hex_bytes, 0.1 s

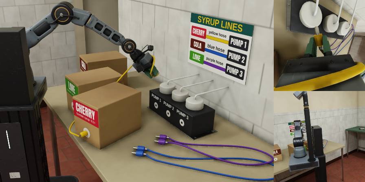R 84 519 1455, 66 75 -2, 65 -58 -49, 21. Base. Camera 751, 0 39 92, 100 0 0

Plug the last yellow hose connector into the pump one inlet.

7587668CB8587CF909FFF800800800
